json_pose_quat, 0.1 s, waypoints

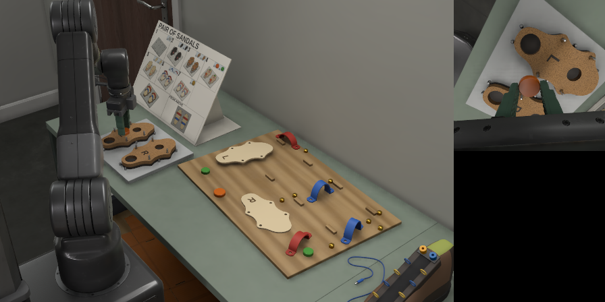R 422 501 93, 0 0 -100, 77 64 0, 32. Base. Camera -298 -968 1071, 50 66 -55, 79 -61 -1
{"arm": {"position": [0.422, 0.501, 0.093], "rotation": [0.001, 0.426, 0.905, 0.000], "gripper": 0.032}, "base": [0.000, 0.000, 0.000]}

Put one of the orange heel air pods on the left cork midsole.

{"arm": {"position": [0.391, 0.548, 0.065], "rotation": [-0.001, 0.428, 0.904, 0.000], "gripper": 0.000}, "base": [0.000, 0.000, -0.001]}
